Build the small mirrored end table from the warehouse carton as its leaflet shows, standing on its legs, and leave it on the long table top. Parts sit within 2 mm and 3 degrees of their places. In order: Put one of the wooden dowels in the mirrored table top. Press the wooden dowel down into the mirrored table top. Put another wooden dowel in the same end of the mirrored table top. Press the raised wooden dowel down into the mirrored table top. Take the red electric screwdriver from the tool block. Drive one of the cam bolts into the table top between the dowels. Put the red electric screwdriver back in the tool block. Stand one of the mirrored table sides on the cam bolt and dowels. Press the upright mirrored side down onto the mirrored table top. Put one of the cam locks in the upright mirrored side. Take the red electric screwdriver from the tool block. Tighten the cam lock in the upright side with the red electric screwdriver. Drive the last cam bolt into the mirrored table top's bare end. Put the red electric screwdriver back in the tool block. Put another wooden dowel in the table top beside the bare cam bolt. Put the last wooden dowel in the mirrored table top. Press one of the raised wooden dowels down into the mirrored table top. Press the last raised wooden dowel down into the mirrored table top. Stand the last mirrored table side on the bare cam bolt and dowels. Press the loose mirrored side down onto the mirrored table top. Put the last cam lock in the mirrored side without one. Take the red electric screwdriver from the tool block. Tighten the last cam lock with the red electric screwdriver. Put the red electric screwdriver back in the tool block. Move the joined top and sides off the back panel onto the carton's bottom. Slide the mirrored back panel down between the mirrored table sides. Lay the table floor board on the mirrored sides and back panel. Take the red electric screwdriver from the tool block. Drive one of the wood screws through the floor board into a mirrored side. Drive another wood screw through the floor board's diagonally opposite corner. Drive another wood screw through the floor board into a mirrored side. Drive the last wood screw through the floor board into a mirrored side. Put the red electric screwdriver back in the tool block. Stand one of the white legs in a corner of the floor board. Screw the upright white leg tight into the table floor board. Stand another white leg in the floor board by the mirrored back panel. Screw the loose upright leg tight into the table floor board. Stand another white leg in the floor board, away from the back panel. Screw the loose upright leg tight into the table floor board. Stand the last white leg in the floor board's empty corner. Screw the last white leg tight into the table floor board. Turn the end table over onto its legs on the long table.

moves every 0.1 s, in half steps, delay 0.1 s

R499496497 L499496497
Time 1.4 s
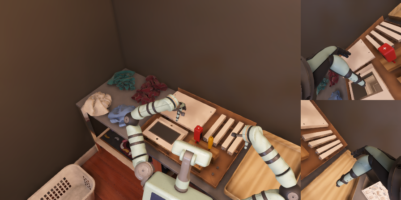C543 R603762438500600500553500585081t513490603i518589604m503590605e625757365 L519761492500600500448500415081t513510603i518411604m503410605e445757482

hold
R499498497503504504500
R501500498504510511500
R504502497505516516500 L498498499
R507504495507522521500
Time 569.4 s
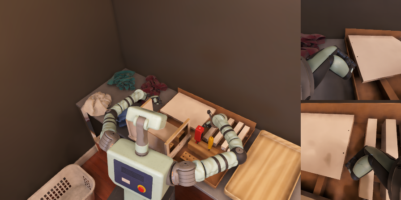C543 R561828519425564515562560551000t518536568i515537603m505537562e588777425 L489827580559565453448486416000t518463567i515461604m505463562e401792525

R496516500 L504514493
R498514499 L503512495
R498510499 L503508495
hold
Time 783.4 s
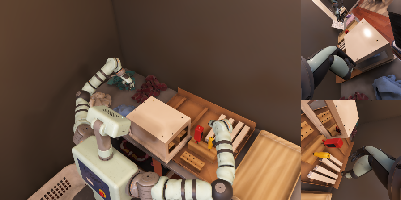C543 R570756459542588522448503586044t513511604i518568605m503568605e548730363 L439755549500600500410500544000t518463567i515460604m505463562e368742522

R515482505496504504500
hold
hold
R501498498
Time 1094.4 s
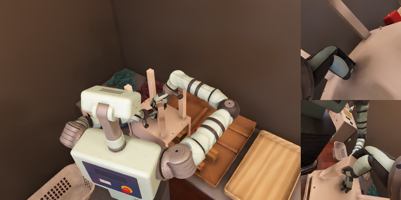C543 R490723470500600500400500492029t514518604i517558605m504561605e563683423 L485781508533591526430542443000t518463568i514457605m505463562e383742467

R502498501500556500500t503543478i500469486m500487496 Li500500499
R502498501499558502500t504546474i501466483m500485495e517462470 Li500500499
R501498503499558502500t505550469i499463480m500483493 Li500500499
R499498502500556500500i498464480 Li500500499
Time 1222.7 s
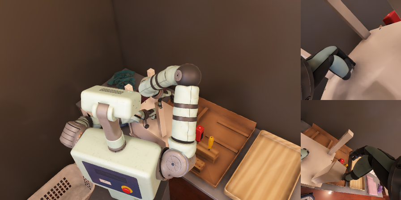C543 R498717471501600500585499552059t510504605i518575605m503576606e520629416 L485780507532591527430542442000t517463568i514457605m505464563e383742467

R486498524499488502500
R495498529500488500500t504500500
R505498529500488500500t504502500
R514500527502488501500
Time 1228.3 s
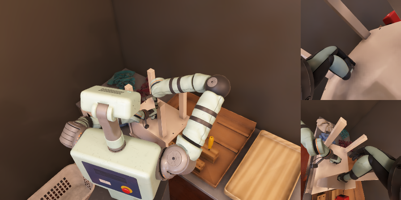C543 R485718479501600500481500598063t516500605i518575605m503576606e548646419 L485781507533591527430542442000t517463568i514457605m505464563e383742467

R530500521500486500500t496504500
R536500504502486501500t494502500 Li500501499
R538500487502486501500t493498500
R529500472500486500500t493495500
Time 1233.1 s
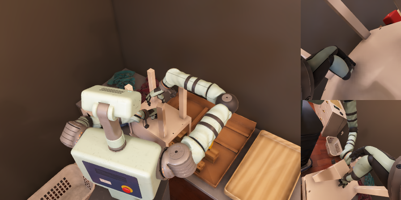C543 R487719472501600501400501508061t506503604i518575605m503576606e563676422 L485780507532591527430542442000t517463568i514458605m505464563e383742467

R481498466498486499500t506498500
R468498475498486499500t505501500
R462498490497486501500t504503501
R463498506499486502500
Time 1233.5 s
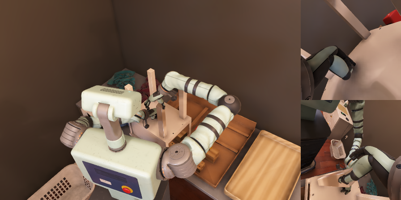C543 R483719465501600501400501499066t513498604i518575605m503576606e562676423 L485780507532591527430542442000t517463568i514458605m505464563e383742467

R471500523500486500500t499505501
R484500532500486500500t496506500 Li500500499
R503500539500486500500t491504500
R520500537500486500500t490499499
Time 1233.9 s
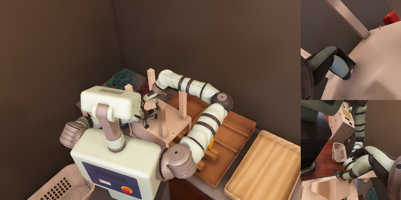C543 R477719468501600500401501488058t521505605i518575605m503576606e556677428 L485781507532591527430542442000t517463568i514456606m505464563e383742467

R530502524500488500500t490494499
R530502512500492500500t495491499
R518500504t499492500 Li500502499
R505498507t501493500 Li500501499
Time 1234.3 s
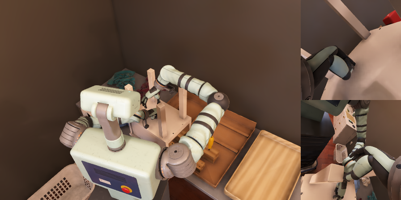C543 R481719473501600500402501480057t508507604i518576605m503576606e554679430 L485780507533591527430542443000t517463568i514457605m505464563e383742467

R498498521t502495500
R508498524t503498500e490494506
R533498510t503501500
R544498497t503502501
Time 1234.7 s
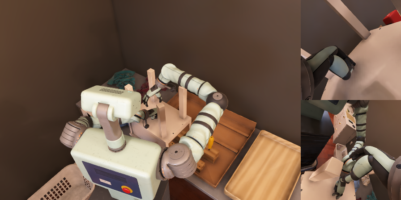C543 R482719477501600500402501480063t510500604i518576605m503576606e553679431 L485780507533591527430542442000t517463568i514457605m505464563e383742467

R528498494 Li500500499
hold
R499498502500500500500t500501500
hold
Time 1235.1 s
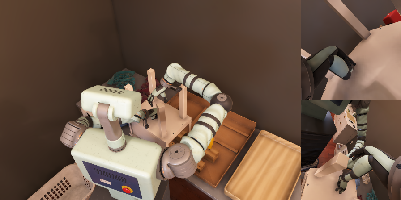C543 R488719476501600500402501480061t513502605i518575605m503576606e556679428 L485780507532591527430542442000t517463568i514458605m505464563e383742467

R505498489
R520498468
R526500461
R513504478
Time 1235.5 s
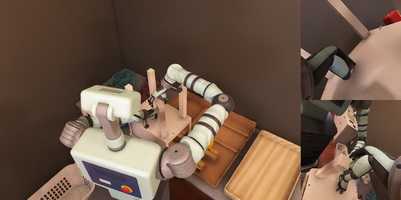C543 R490719473501600500402501480061t512503605i518576605m503576606e559679426 L485780507533591527430542443000t517463568i514457605m505464563e383742467

R501510494
R496516500
R497514501
R499506502
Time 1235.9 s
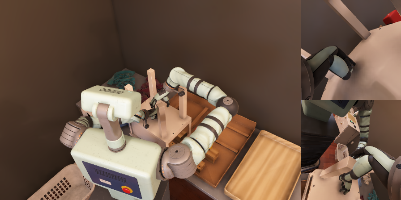C543 R491722470501600500402501480061t512503605i518575605m503576606e562681424 L485780507532591527430542442000t517463568i514457605m505464563e383742467

hold
hold
Rt500501500i500498500m500498500
R500498500t500504500i500495500m500495500
hold
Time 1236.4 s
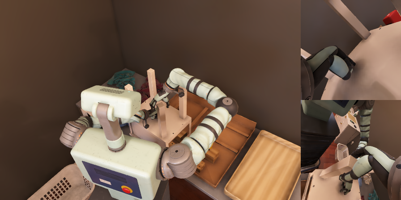C543 R491723470501600500402501480059t512503605i518575605m503575606e561681424 L485780507532591527430542442000t517463568i514457605m505464563e383742467

Rt500504500i500495500m500495500
Rt500504500i500495500m500495500
Ri500495500m500495500
Rt500504500i500495500m500495500
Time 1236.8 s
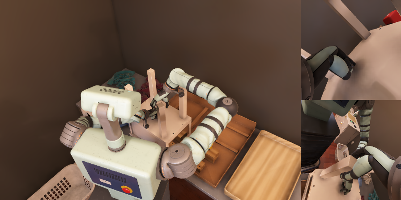C543 R491723470501600500402501480047t513508605i518567605m503568606e561681424 L485780507532591527430542442000t517463568i514457605m505464563e383742467

Ri500495500m500494500 Li500500499
Rt500504500i500495500m500494500
Rt500504500i500495500m500499500
Rt500504500i500495500
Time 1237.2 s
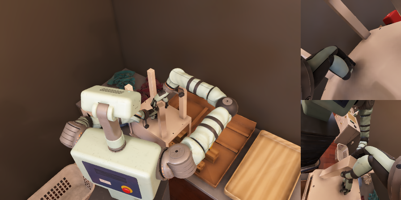C543 R491723470501600500402501480038t513512605i518561605m503564606e561681424 L485780507533591527430542442000t517463568i514457605m505464563e383742467

Rt500505500i500495500
Rt500505500i500499500m500500499
Rt500505500i500500499
Rt501507499i500493499m500496499
Rt503528490i499478493m500488497
Rt506544477i499467485m501481494
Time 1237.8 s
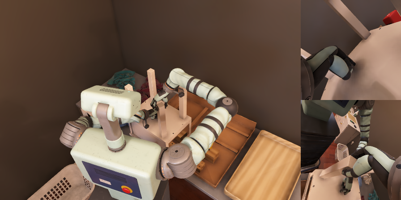C543 R491723470501600500402501480033t513517605i518561605m503565605e561681424 L485780507533591527430542442000t517463568i514457605m505464563e383742467

Rt507548471i499464482m501480493
Rt505542478i499468485m501484494
Rt504536483i499472488m500487495
hold
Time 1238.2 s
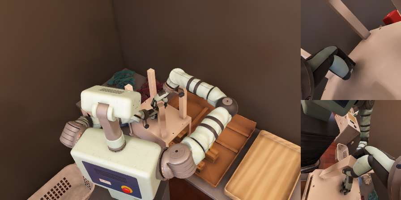C543 R491723470501600500402500480028t513520604i518559605m504562605e561681424 L485780507533591527430542442000t517463568i514457605m505464563e383742467

Rm500487496
Rt505539481i496471488m500485496
R503498499500502500500i496472488m500486495
R503498499500524500500t505537483i496473489m500486496
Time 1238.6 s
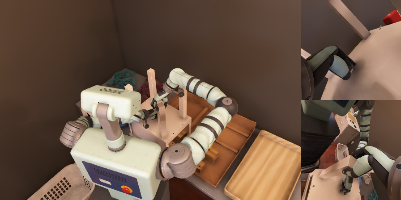C543 R491723470501600500402501480029t512519604i521558605m504563605e561681424 L485780507533591527430542442000t517463568i514457605m505464563e383742467

R502498501500548500500 Li500500499
R502498501500558500500t506541479i499469486m500485495
R503498499502562501500t507545474i498466483m500483494e521466466
R502498501502562501500t508548469i499464480m500481492
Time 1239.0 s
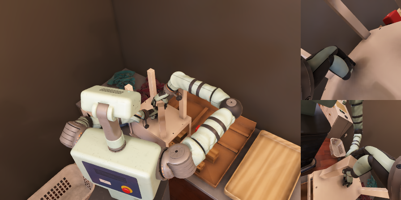C543 R491723470501600500400501509029t513519604i518559605m503562605e565679420 L485780507533591527430542442000t517463568i514457605m505464563e383742467

R502498501500562500500m501482493
R502498501500562500500
R502498501500562500500
R502498501500562500500
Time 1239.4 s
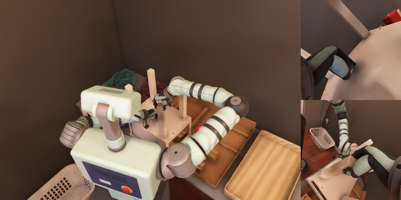C543 R491723470501600500415501553028t512520604i518559605m503562605e567669414 L485781507533591527430542442000t517463568i514457605m505464563e383742467

R502498501502560501500
R504498504502550501500i498465482m499479493
R506496505501538498500
R507496504501532498500t520547470i498467483m499478492
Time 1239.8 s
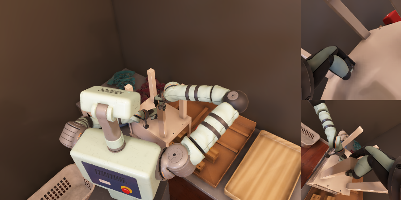C543 R490723470500600500444500583027t502520603i519556605m505565605e564660412 L485781507533591527430542443000t517463568i514456606m505464563e383742467

R509496504501530498500
R509496504499526497500t523547469m498477491 Li501502499
R509496504499518497500
R504498502500496500500t525547468i497468482m496476490 L504498502500500500500i501503499
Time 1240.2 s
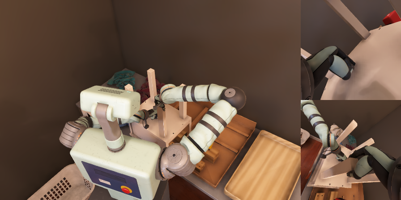C543 R490723470499600501460499592026t499521602i519555605m508565605e562657413 L485781507533591527430542443000t517463568i514456606m505464563e383742467

hold
R506498501t526548467m497477491 Li500502499
Li499499500
Li499499500
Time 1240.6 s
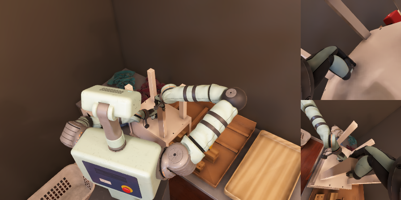C543 R490723470498600501457499590027t501520603i519555605m506565605e563658413 L486780507533590527430543443000t517463568i515460604m505464563e383742467

Li499498500
hold
Li499497500
hold
Li499496500
hold
L501504498i499496501
Li499496501
L501506498i499495501
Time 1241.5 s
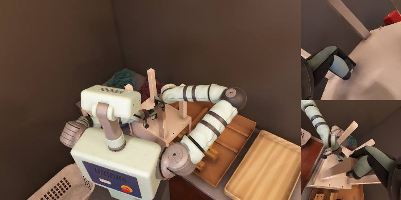C543 R490723470499600501456499590027t501520603i519555605m506564605e563658413 L485780507533590527430543443000t517463568i514459605m505464563e383743467

L501508498
R504498500500510500500
R504498500500516500500
R504498500499518497500i498468482
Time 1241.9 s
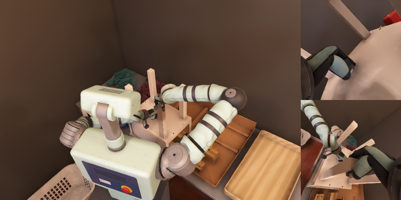C543 R490723470498600501459498591027t501520603i519555605m506565605e563658413 L485780507533590527430543443000t517463568i514458605m505464563e383743466

R504498500499518497500
R504498500498518499500
R506498501500518500500 Li499496500
hold
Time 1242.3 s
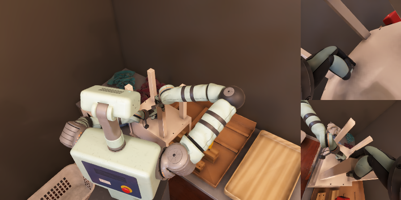C543 R490723470498600501466499594027t500520602i519555605m506565605e561657414 L485780507533590527430543443000t517463568i514458605m505464563e383743466

hold
R506498501499508497500 Li499496500
hold
hold
R503498499500500500500
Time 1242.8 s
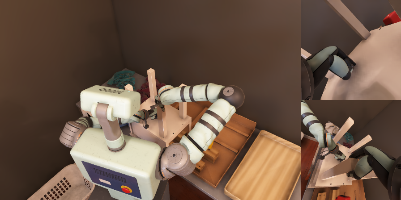C543 R490723470498600501468498595027t499520602i519555605m506565605e561657414 L485780507533590527430543443000t517463568i514457605m505464563e383743466

hold
hold
hold
R501498498500500500500
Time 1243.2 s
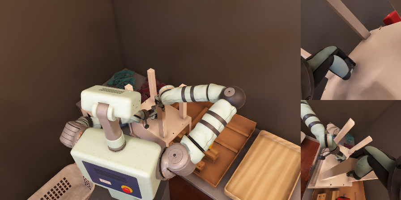C543 R490723470498600502466498594027t500520602i518555605m505565605e562657414 L485780507533590527430543443000t517463568i514458605m505464563e383743466

hold
hold
Li499495501
Rt523546472i499470485m499478492
Rt514524494i499486495m499490498
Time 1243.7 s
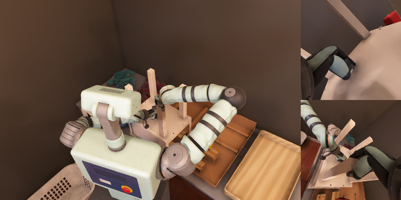C543 R490723470497600502464497593027t500520602i518555605m505565605e562658413 L485780507533590527430543443000t517463568i514458605m505464563e383743466

Rt500499500i500501500m500500501
Rm500501500
Rt501499500i500501500m500502500
Rt502499500i500502500m500502499
Rt502497500i500503500m500503500
